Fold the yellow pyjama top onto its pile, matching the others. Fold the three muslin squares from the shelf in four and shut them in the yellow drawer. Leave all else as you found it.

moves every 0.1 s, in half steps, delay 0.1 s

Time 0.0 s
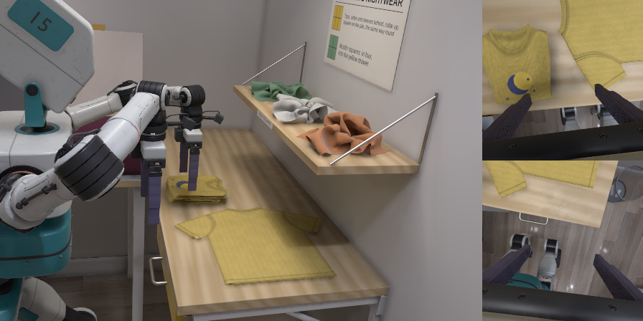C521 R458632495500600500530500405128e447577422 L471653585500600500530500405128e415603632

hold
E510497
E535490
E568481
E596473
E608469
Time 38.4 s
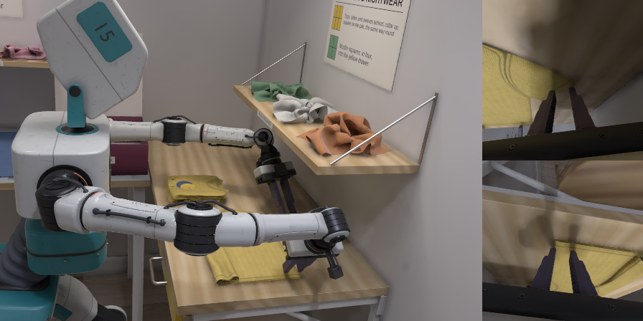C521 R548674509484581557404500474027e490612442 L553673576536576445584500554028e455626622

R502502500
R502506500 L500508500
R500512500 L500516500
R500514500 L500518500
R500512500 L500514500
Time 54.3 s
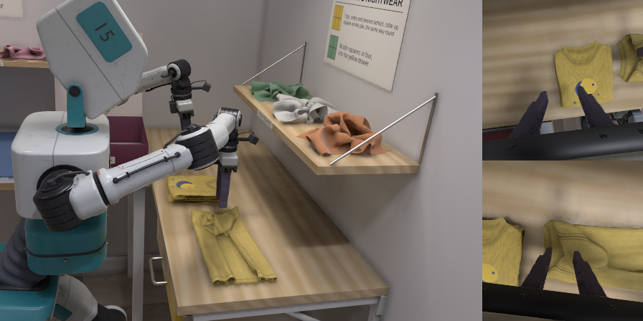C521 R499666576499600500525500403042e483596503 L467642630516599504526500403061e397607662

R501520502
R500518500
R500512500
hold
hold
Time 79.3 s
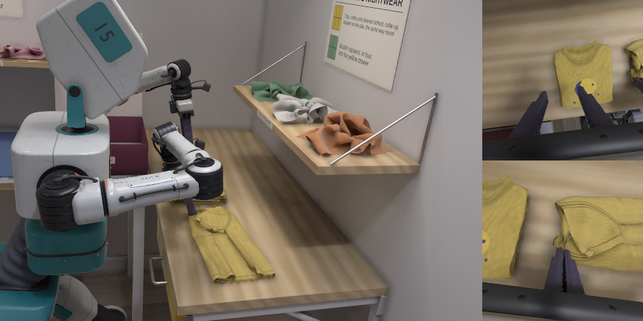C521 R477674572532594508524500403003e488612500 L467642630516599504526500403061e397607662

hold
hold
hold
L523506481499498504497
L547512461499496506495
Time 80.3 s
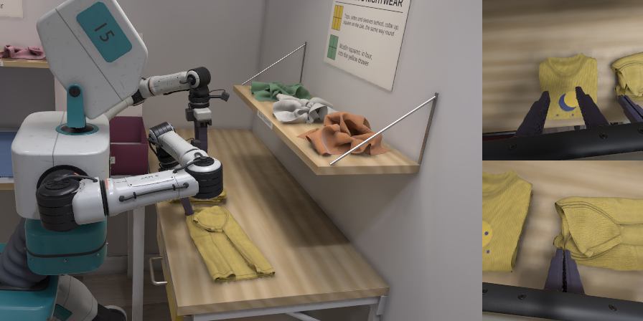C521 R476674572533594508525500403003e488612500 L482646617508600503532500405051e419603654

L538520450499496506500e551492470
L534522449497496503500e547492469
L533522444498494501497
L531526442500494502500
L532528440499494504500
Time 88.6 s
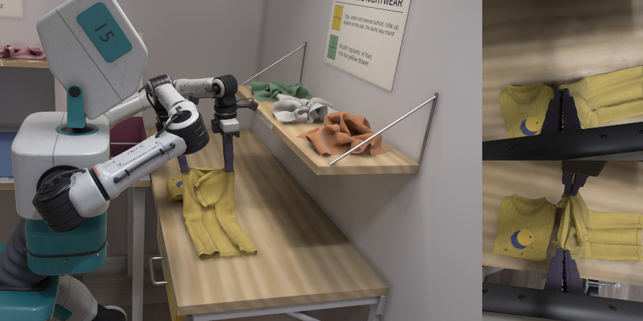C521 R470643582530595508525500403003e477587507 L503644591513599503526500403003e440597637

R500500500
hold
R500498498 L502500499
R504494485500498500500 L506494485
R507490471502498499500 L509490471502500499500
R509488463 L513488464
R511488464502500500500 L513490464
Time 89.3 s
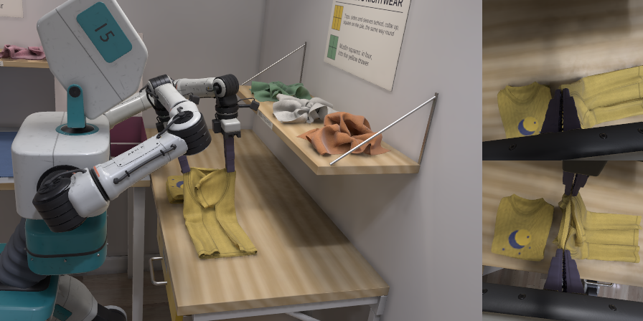C521 R471642579530595509526501404003e478586503 L504642588513599504526500403003e442596634

R511492464502500500500 L513494464500500498500
R510496461504498501500 L512496462
R511498457504498501500 L513498458502498499500
R513498458504500501500 L515498458
R513500456506500501500 L515500458
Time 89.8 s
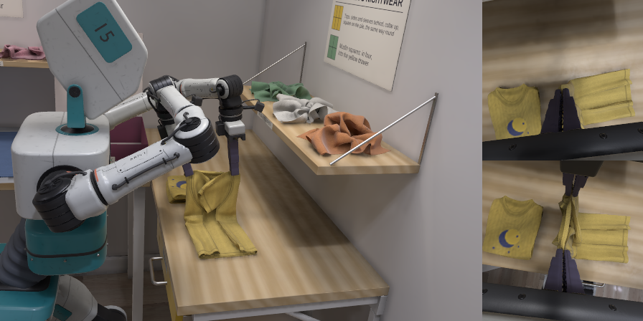C521 R474640568530594513527505404003e483586491 L507641578514599506527502404003e447594625

R511500455506500500500 L515500458500500498500
R511500455506500500500 L516500455
R513500456506498501500 L514502454503500497500
R514504454506498501500 L515506456
R514510452506500501500 L516508455500498498500
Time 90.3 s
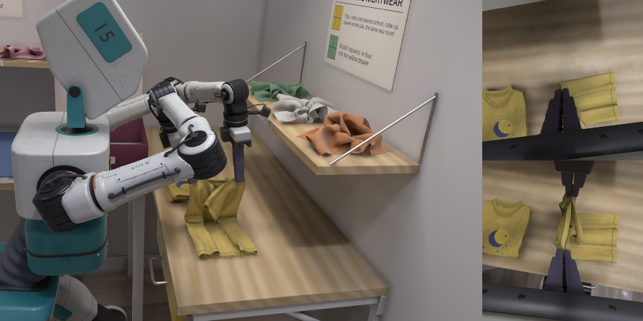C521 R478640555530593520528511405003e489590472 L512641564515599508527503404003e454593612

R514516454508500500500 L516516455500498498500
R514520454508500500500 L516522455502500499500
R514524454508500502500 L515526456502500499500
R513528456508498502500 L515528458
R513530456506498500500 L515530458
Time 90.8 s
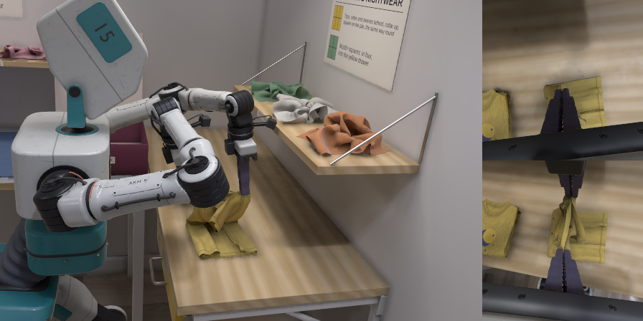C521 R483646543530591527528519406003e490598454 L516646552515598509529505404003e458595600

R513532458506500500500 L514532460502498499500
R512536460506500500500 L514536462503498497500
R512538462506500500500 L514538462
R510538468506500500500 L512538468
R507536471506498501500 L509536471500500498500
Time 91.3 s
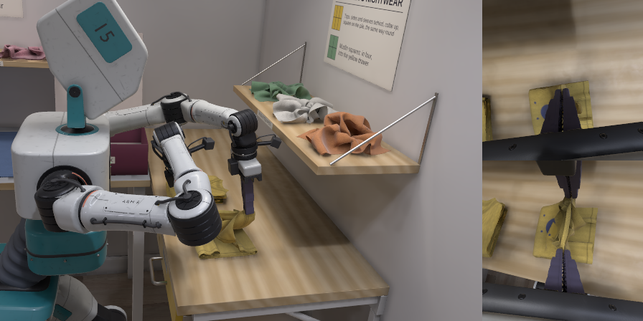C521 R486655532530589533529525408003e487609437 L519656541516598511530506405003e461600590

R506532477504498501500 L508532477502500499500
R507530481504500501500e482516464 L509530482
R506528483504500499500 L508528484500500498500
R504526485 L506526485
R503524486504500501500 L505526487
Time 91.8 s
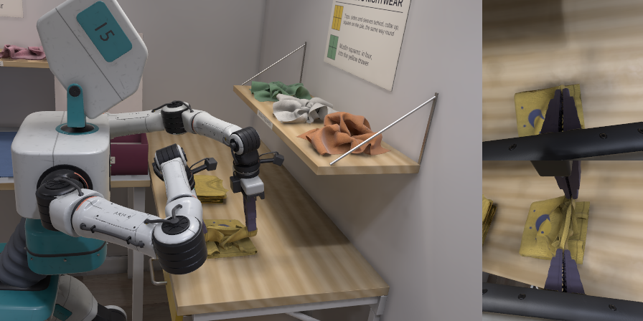C521 R488664526530588538530529409003e482614427 L522664536516598512530507405003e462604584

R503522488504500501500 L505524489
R502522492 L504520493502498499500
R500520494502500500500 L503518497
L502512499
R500502500502500500500
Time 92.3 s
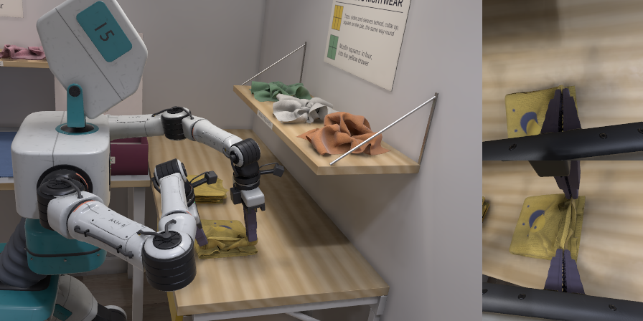C521 R489669524530587540529531410003e479618423 L522670534516598513531507405003e462606582

hold
R500500500
L500502500
R498506500498500501500 L500506500498502500500
R499512498494498500500 L502510499496502499500
R499512498494498500500 L502510499496500499500
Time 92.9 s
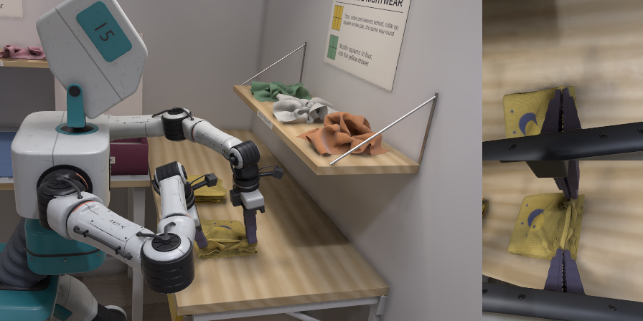C521 R489671523530587539530530409003e480618423 L522671533517598512530506405003e462607583

R498508500494500500510 L502506500496500499510
R498504500496500501507 L502504500496500499507
R498502500
hold
hold
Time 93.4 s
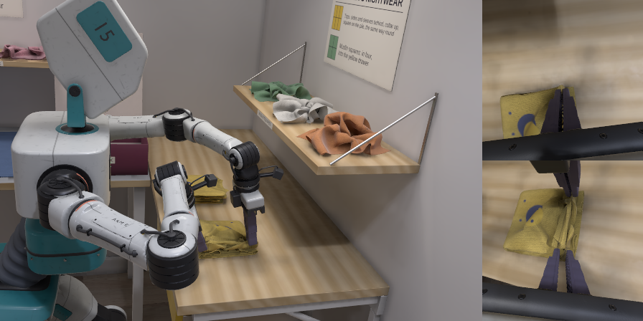C521 R489672523529589536530527409010e481618425 L523672533517598509531504405010e463608584

R500500500
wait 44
R500500500500500500510 L500502500500500500510
hold
hold
hold
hold
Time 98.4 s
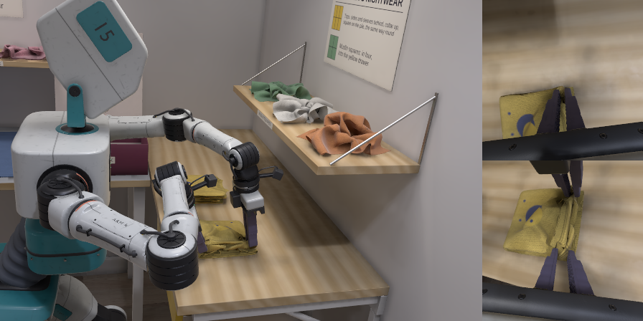C521 R489672523529589536530527409020e481618425 L523672533517598509531504405017e463608584

hold
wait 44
R500502500500500500503
R499502496494500499503 L501502496498500500500
R501502490486500497504 L502502490494500499504
R502500486485500496500 L506502485494500499500
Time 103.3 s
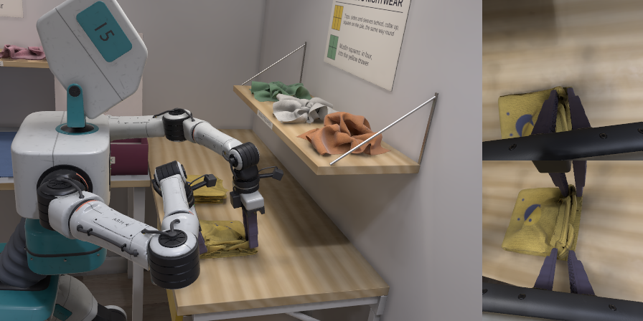C521 R489672522530590532530523407024e482617427 L523673532518598507531502405020e463608585

R503500482485500496500 L507502481494500499500
R504500478486500497500 L506502477492502498500
R504502478490500499500 L508502477491500496500
R504502476490500499500 L508500477491500496500
R505500474490500499500 L508500475490500498500
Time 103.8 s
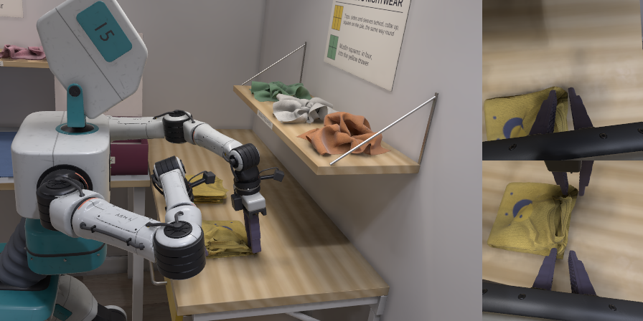C521 R490673516532592521531511405024e483615429 L525673526520598500530494405024e463609584

R504500476490500499500 L508502475490500498500
R505502479492500500500 L507502479490500498500
R504502483492500498500 L506500485490500498500
R503498488490500498504 L503498488492500498504
R499492496 L501492494494500499500
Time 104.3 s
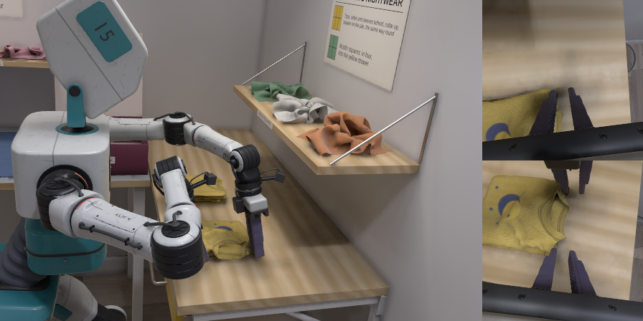C521 R491673511534593513531503405024e483614429 L527673521522597492530486406024e463611584

R498486500498500501508 L500486498496500499508
R498474500 L500474500496500499500
R498464500500500502504 L498464501496500499512
R498458501 L497454503
R497458503500500502500 L498452501498500500500
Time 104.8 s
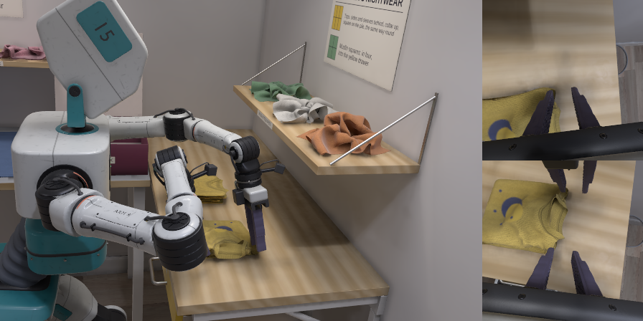C521 R490666511533594512531502405036e483611429 L526666521523597489530482406036e463609586

R500472502 L498470501
hold
R500500500
hold
R500502502500502500503 L500502500500500500503
R502508515507510498500e504496509 L500506508508500500500
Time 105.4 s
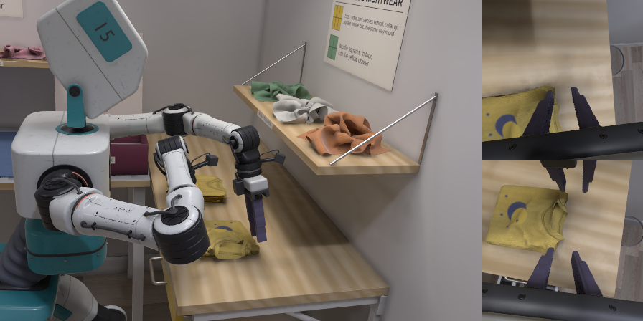C521 R490661511532594512531502405036e483608431 L526661522523597489530482406036e462605586

R503514528511518497507 L497512518516498500506
R503516530514520495500 L497516520520498501500
R504516526514522495510 L496518522520498501504
R503518519514522495500 L498518516520498501500
R502518517514520495500 L499520512518498501500
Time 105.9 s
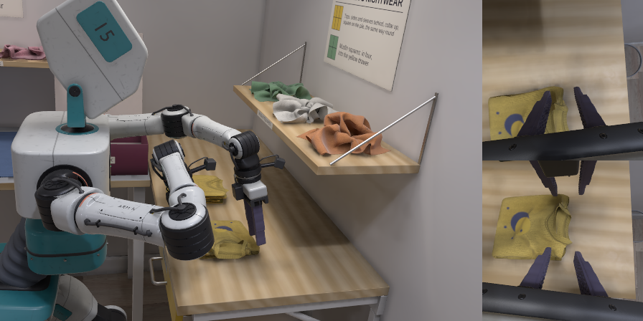C521 R491665517537592515516510402046e486609435 L525665526522597502531495405046e462605582

R503520513509512496500 L498522508512498501500
R502522509502504499500 L498526508e504524501
R501522504 L499528506
R501520502 L499526504
R500518500 L500520502
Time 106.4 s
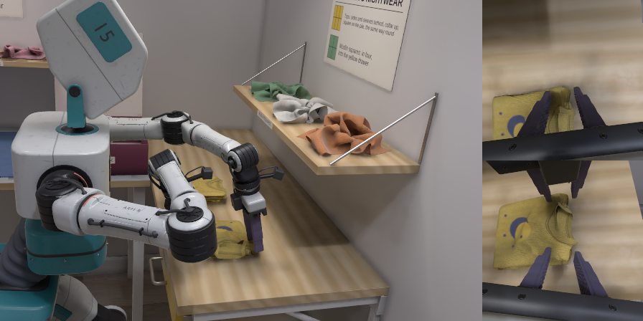C521 R491670521541590517507516401046e488613438 L525671528522597511532504405046e462609578

R500516500 L500518500
R500516500 L500516500
R500514500 L500512500
L500508500
R500502500
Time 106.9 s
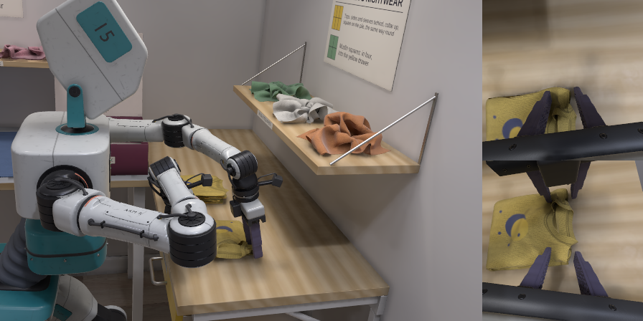C521 R491675521541590517507516402046e488615438 L525676528522597511532504405046e463611579

hold
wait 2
R500502500
R500504500 L500504500
hold
L500506500
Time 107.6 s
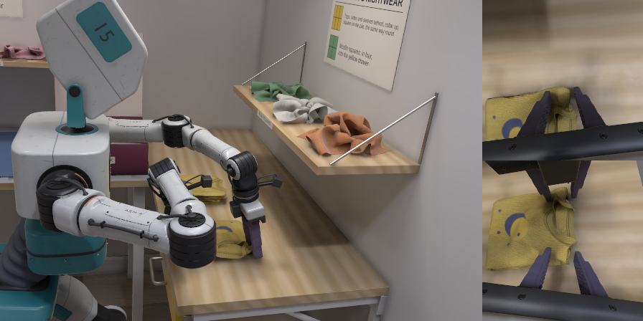C521 R491675521541590517507516402046e488616438 L525676528522597511532504405046e463611579

R500502500
R502504500
hold
R500504500
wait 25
L500506500500500500500
R500504500500500500493 L500506500502500500493
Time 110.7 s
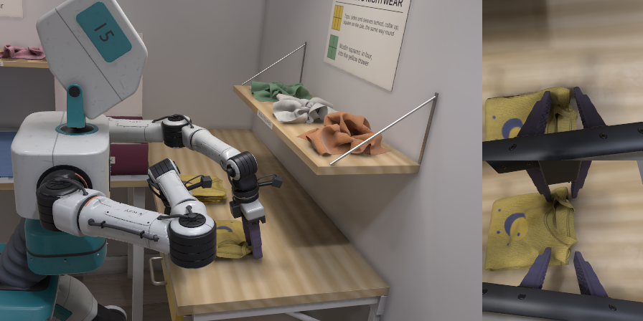C521 R491676521541590517507516402046e488616438 L525676528522597511532504405046e463611579

R500506502 L499506504504500501500
R500506506500500502486 L498506508504500501486
R499504510 L498506510
R500502508500500500490 L498506508502500500487
R500504508500500500490 L498506508
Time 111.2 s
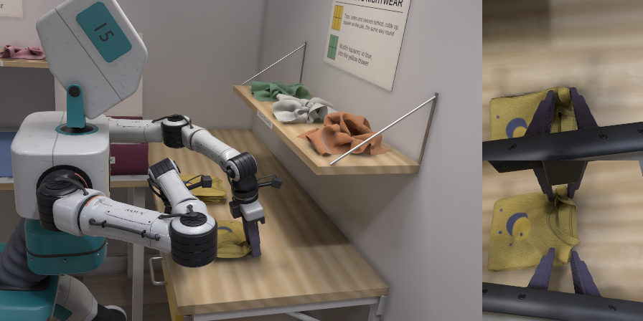C521 R491676522541590517507516402023e489616440 L524676530521597515532507406025e463611579

R500504506500500500493 L498506508501500502490
R500504508 L498506510501500502490
R500506508500500502492 L498506508502500500493
R500506508 L498506510502500500500
R500506508 L498508510500500500495
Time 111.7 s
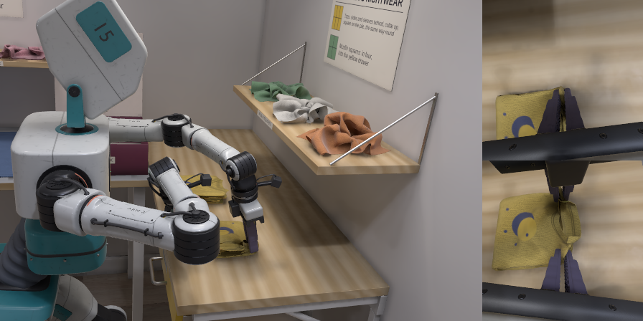C521 R491676524541589517507516402007e490616442 L524676532521596516532509406009e463610580

R500506508 L498506510500500502495
R500506508 L498506510
R499506506
hold
hold
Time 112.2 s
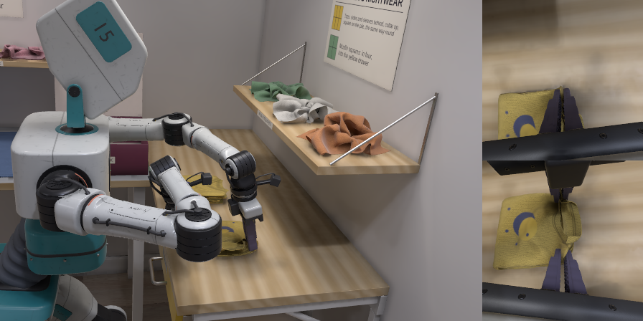C521 R491676526541589517507516402007e490616444 L523676533521597516532509406006e463610582

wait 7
R500498502 L499500504
R499490504 L499490506
R499484506 L499484506
R499478506 L499478506
R498474508 L498476508
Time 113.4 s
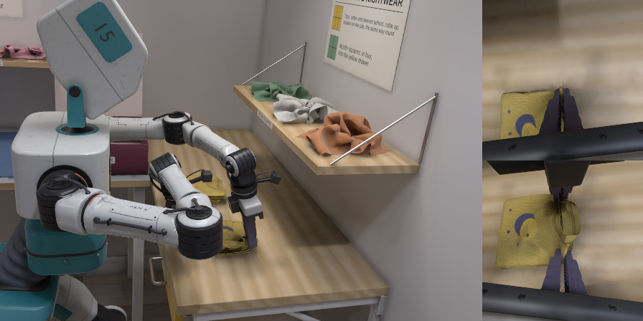C521 R491673526541590517507516401007e491614445 L523673534520597516532509406006e463609583

R496474507500500500495 L498474510
R496472509 L496472509
R495470511 L496470509
R493468513 L495468511
R491470512 L495470513
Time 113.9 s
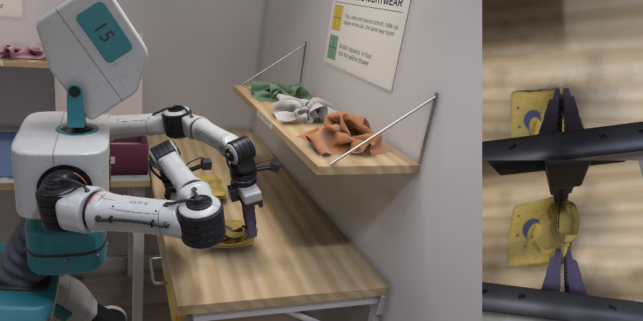C521 R490665529540590517507516401004e491609449 L522666537520597516532509406006e462604586

R494482509 L496480509
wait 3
R500500500
hold
hold
R494478509500498500500 L495480511500498500500
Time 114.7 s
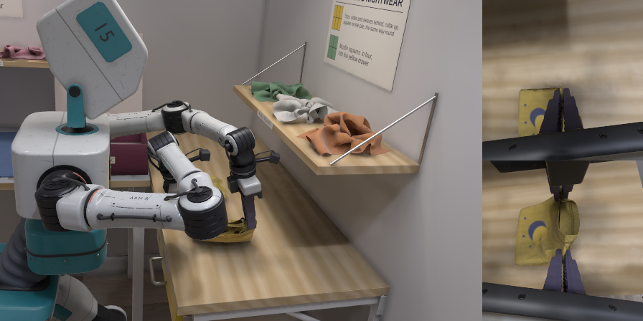C521 R489662530541590517507516401004e491608450 L521662538520597516532509406006e462603587

R487458517500494500500 L488458524500494500500
R484452523500492500500 L484448531498492500500
R486454521500494500500 L484454531498492500500
R486458521500494500500 L483456535498492500500
R486460523500492500500 L480458536498492501500
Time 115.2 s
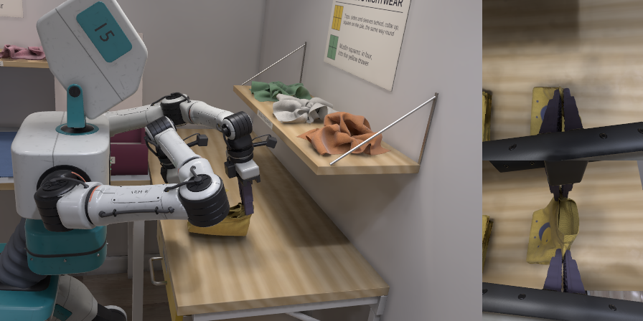C521 R485651535540590519512516402004e491601456 L518651545520597516538508408006e459597595

R485462525500492500500 L480462536498492501500
R485464525500492500500 L478466536500490502500
R483466525500486500500 L475466539500486502500e481468532
R483466525500482500500 L474466543498480501500e476462535
R481468524500480500500 L473468547498478501500e470458538
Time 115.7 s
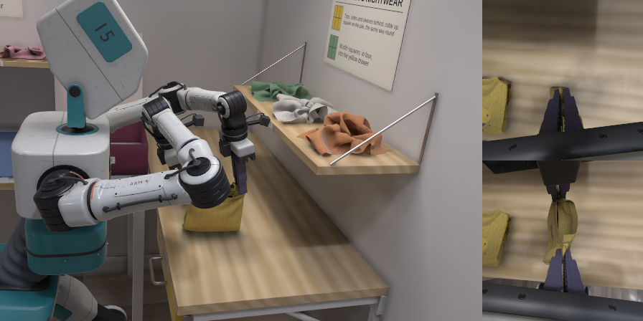C521 R481641542537590523522515404004e490595462 L511641555517597516547506412006e455589605

R483470527498480500500 L471470548498478501500e470464536
R483470527498480500500 L469468550498478501500e470468538
R480472528500480500500 L466470551497478503500e468466537
R480474528500478500500 L466474553497478503500e467472539
R482478528498478500500 L464480553497478503500e469482540
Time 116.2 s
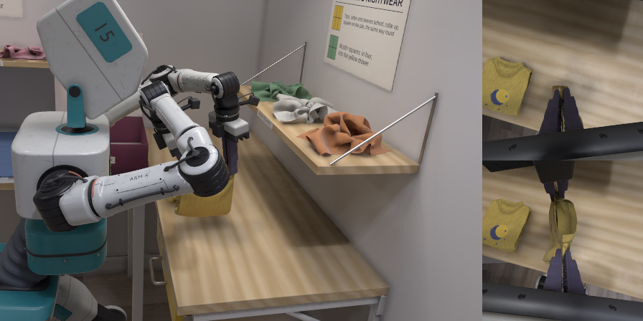C521 R476633549533590528539514409004e489592467 L503633569513598517564505423006e446580615

R484484529498480501500 L464484553497478503500e463478538
R484488529500480502500 L464486551500476502500e460476535
R484492529500478500500 L463490548498476501500e463486538
R486494531500476500500 L463494548498476501500
R485494533498476500500 L460496552498474501500
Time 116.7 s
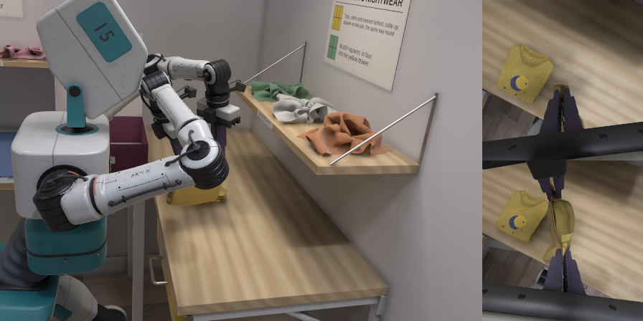C521 R471629557526591533557513419004e489591473 L492629583508598516579504438006e435576627

R483496533498476500500 L458496551498474501500
R483496535500476498500 L456496551496474501500
R485496535500478498500 L456496549496474501500
R487496534498478500500 L455496548498474501500
R485498533498476500500 L455496548498474501500e448496534
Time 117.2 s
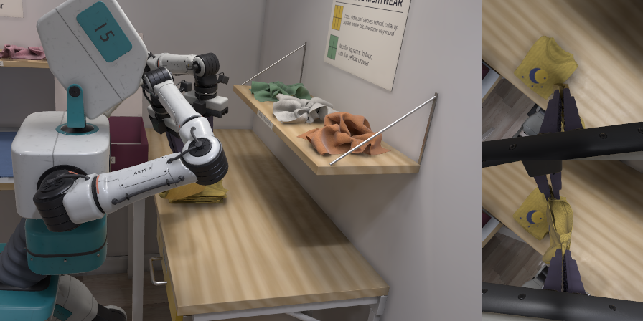C521 R467628566519591536573511433004e489592481 L481628596504599514591502459006e424578639

R485498533500476500500 L457498547496474501500e441488528
R487498534500476500500 L458496543496476501500e447498528
R489498534498476500500 L460498541498476501500e458508528
R490500532498476500500 L463500540498474501500
R490500530500480498500 L464500536498476501500
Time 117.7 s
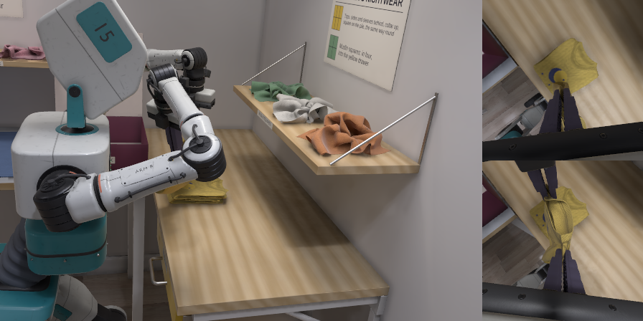C521 R464627574512592538585510449004e488593487 L470628607501599512598502479006e412578645

R490502530500482498500 L465500532498480500500
R493502529500482500500 L467502533498480500500
R493504529500482500500 L467504531498480500500
R493504529500482498500 L470504529498480500500
R493504529499482498500 L470504529498480500500
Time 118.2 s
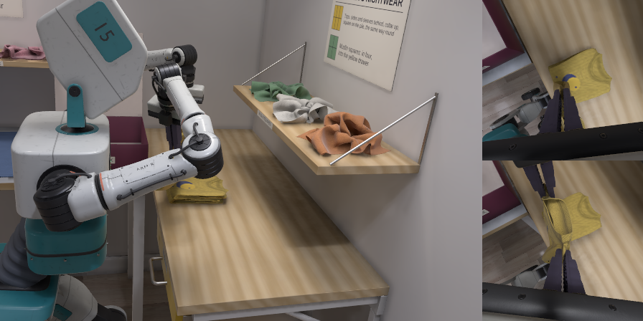C521 R461628583505592539593510465004e487595493 L460628616499600509600501499006e402583652

R494506530498482500500 L470506527496480499500
R494508530500482500500 L471506526498480500500
R495506528500482498500 L474506522498480500500
R498506524500482498500 L477508519498482500500
R498504516 L484506513
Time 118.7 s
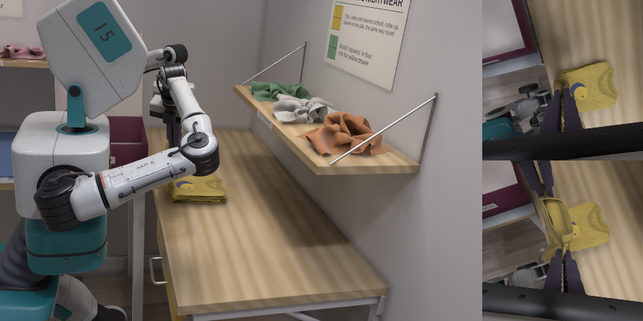C521 R459630591499592538598508483004e484597501 L452630624499600506598500519006e392590657

R499502504500496500500 L495502505500496502500
L500498500e497492497
hold
L500498500500500498500
L500500500
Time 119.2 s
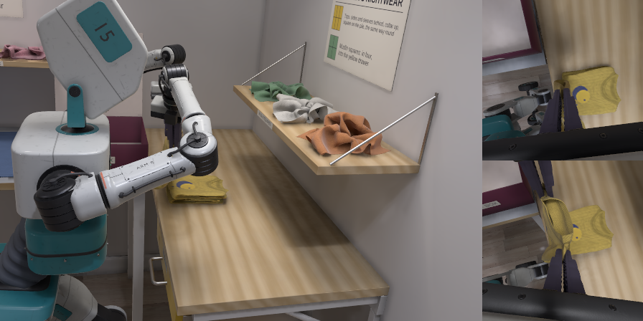C521 R459630592498592538599508486004e484597502 L450630625498600505597500522006e391590657

hold
hold
R514504503 L514506503
R525510508 L525510506
R530514510 L531514508
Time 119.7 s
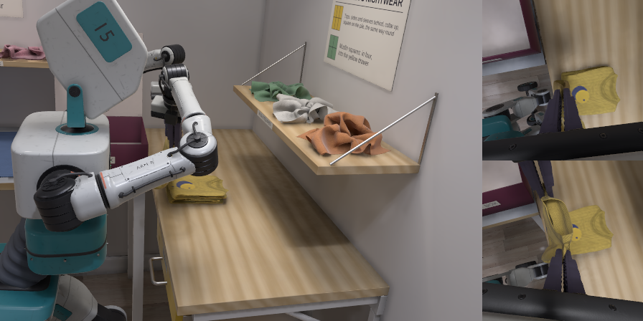C521 R461631593498593538599508486004e484598502 L452631625499600506598500522006e393590657

R529516509 L529516507
R527516507498500500500 L527516507
R527516507 L529516507499498498500
R527518509 L527518507
R527522509 L527520507
